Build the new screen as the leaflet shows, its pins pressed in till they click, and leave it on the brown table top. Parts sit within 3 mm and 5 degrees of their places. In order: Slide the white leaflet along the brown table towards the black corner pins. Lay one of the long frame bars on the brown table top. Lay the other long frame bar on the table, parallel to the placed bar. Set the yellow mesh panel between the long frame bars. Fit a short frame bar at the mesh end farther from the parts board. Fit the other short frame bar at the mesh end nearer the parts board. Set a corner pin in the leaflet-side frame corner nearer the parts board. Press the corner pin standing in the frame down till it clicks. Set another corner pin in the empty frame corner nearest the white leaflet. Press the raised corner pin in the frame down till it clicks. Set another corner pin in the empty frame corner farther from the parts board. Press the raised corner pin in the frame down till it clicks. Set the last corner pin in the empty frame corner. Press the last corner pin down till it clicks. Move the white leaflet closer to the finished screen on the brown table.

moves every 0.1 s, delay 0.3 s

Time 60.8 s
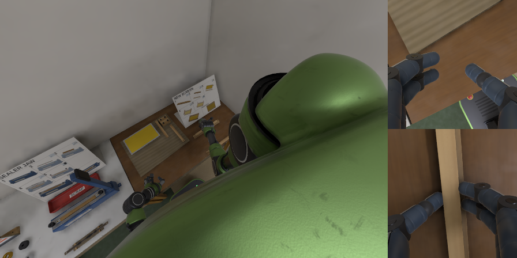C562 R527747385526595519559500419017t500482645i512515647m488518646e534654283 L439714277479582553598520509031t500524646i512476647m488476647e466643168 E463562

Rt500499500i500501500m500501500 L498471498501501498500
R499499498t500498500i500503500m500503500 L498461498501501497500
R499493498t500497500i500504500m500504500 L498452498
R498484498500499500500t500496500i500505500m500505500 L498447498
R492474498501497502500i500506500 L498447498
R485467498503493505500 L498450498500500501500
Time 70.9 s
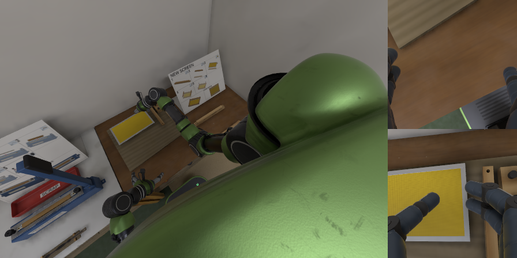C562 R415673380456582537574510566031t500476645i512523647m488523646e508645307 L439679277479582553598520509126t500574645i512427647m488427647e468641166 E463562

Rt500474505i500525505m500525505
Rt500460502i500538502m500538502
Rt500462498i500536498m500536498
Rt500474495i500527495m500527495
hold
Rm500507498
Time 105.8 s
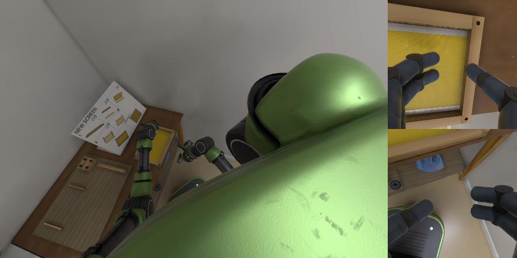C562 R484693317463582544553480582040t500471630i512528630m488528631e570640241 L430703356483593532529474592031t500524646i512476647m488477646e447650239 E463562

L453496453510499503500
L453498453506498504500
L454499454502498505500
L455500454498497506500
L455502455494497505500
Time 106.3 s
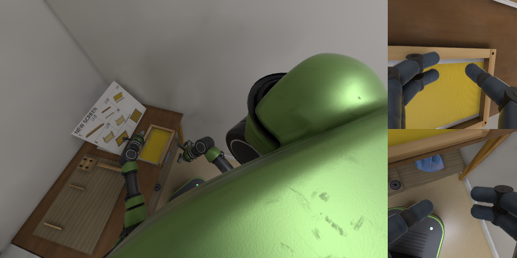C562 R484693317463582544553480582040t500471630i512528630m488528631e570640241 L412700338482584552530454584031t500524646i512476647m488477646e449654216 E463562

L454503455490497504500
L454504456486497502500
L454506456483497500500
L455507457481496499500
L456508459479496498500
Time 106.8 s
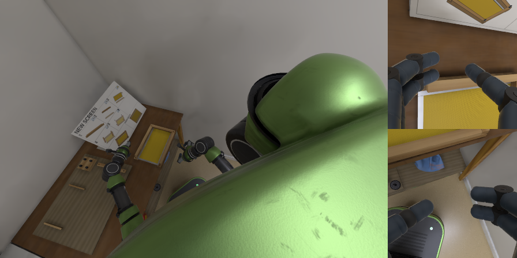C562 R484693317463582544553480582040t500471630i512528630m488528631e570640241 L392700319475585546530461587031t500524646i512476647m488477646e452654209 E463562

L460509462479496497500
L464508467480497497500
L472507474483498497500
L480504481487498498500
L489502488492499499500
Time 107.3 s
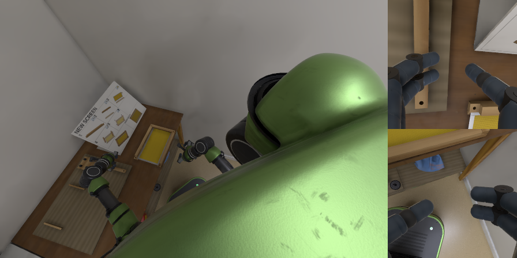C562 R484693317463582544553480582040t500471630i512528630m488528631e570640241 L374704301476595521525486596031t500524646i512476647m488477646e448654214 E463562

L495500494496499500500
hold
hold
hold
hold
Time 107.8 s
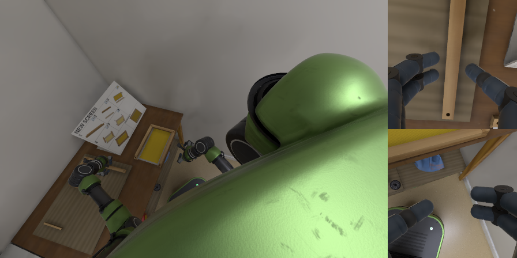C562 R484693317463582544553480582040t500471630i512528630m488528631e570640241 L367706294478597506523499597031t500524646i512476647m488477646e442654219 E463562

hold
L501499500
L501499501
hold
L501500500
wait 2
L501507499499500500500
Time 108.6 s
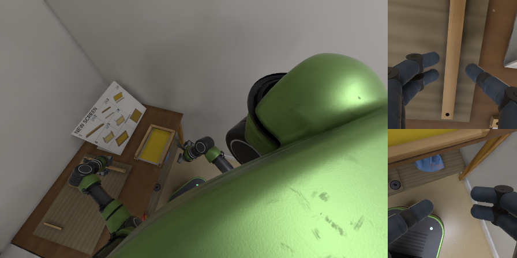C562 R484693317463582544553480582040t500471630i512528630m488528631e570640241 L367706294478597506523499597031t500524646i512476647m488477646e442654219 E463562

L501514500
L501520500
L501519500
L501514499
L501508499
hold
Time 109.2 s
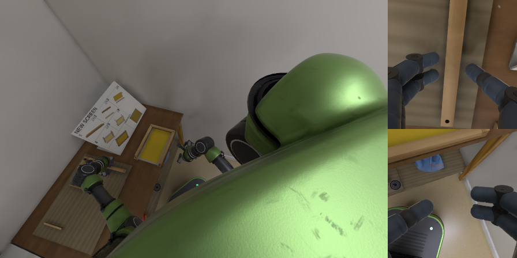C562 R484693317463582544553480582040t500471630i512528630m488528631e570640241 L367712294478597505523500597031t500524646i512476647m488477646e442654219 E463562

hold
L500499500500500499500
hold
Lm500500501
hold
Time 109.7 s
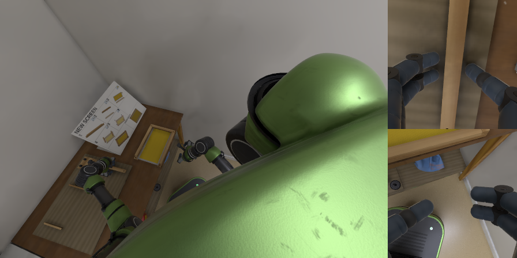C562 R484693317463582544553480582040t500471630i512528630m488528631e570640241 L367714294478597505523500597031t500524646i512476647m488477646e442654219 E463562

Lt500495500i500505500m500507500
Lm500505500
L501500499t500495500i500505500m500505500
Lt500495500i500505500m500505500
Lt500495500i500505500
Lt500497499i500503499m500503499
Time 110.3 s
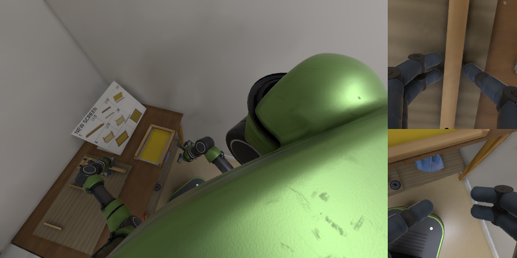C562 R484693317463582544553480582040t500471630i512528630m488528631e570640241 L367714294479598505523500597024t500521646i512480647m488481647e441653219 E463562

Lt500494497i500504498m500505498
Lt500492496i500506497m500507497
L500496500m500506498
L500490500i500506498m500507498
L504481500501500501500t500494499i500505499m500505499
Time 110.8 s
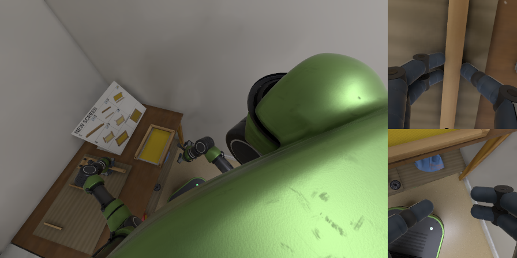C562 R484693317463582544553480582040t500471630i512528630m488528631e570640241 L367714294479598505523500597017t500517645i512483646m488484647e441653219 E463562

L510472501503501501500t500495499i500504499
L523471503506501501500
L538475505510502501500
L552483507511503500500m500505498
L559490508511503500500
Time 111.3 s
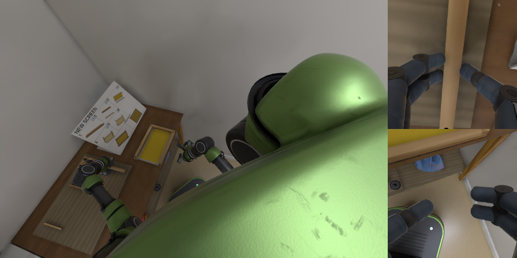C562 R484693317463582544553480582040t500471630i512528630m488528631e570640241 L368709294478597506523499597016t500517645i512483646m488484647e443654218 E463562

L562495510508503499500t500494498i500505499m500506498
L563499510505502498500t500493497i500506498
L563502511501502498500t500494498i500505498
L562505512497502499500t500493498i500506498
L561508512492501500500m500507498
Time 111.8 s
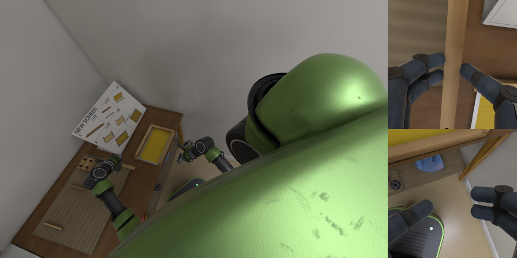C562 R484693317463582544553480582040t500471630i512528630m488528631e570640241 L388702298478595520527486595016t500517645i512483646m488484646e455654207 E463562

L558512512488501501500t500492497
L548516510488500501500
L532520507491500501500
L517518503
L507512501t500496499i500504499m500505498
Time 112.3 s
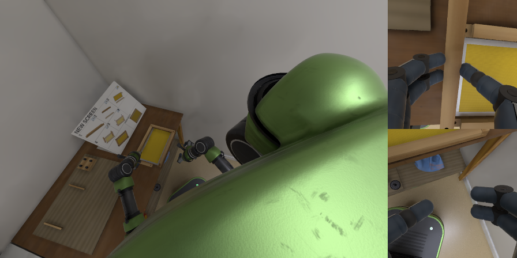C562 R484693317463582544553480582040t500471630i512528630m488528631e570641241 L414704303479597514528492596016t500517645i512484646m488484647e456653200 E463562

hold
hold
Lt500495498
hold
hold
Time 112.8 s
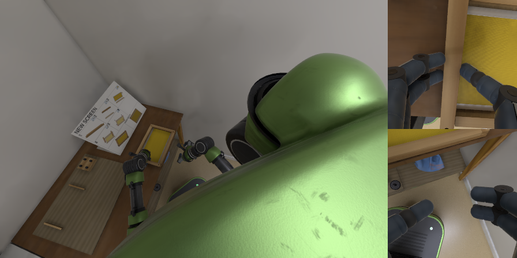C562 R484693317463582544553480582040t500471630i512528630m488528631e570640241 L423710305478597506528500596016t500517645i512483646m488484646e453654201 E463562

L500501500
L500501500500500501500
L500502500
L500502501501501502500
L500506500501501502500
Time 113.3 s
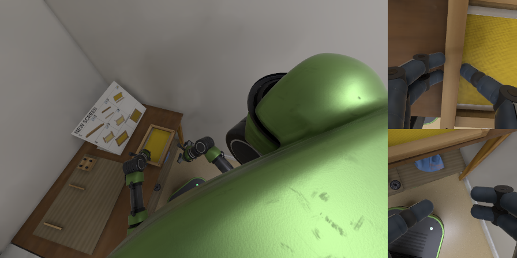C562 R484693317463582544553480582040t500471630i512528630m488528631e570640241 L423711305478597506528500596016t500517645i512483646m488484646e453654201 E463562

L501509500
L502508499500500501500
L502505499
hold
L500501500500500499500
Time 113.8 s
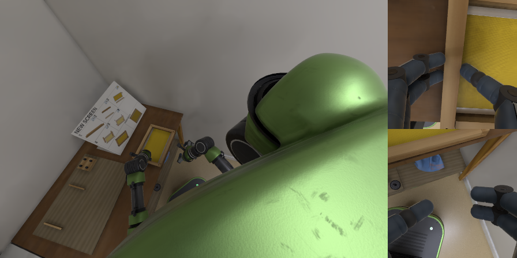C562 R484693317463582544553480582040t500471630i512528630m488528631e570640241 L423713305476597507529500596016t500517645i512483646m488484646e453654201 E463562

L500501500500500498500
L500501500
L500501500499500498500
L499501500499500498500
L499501500
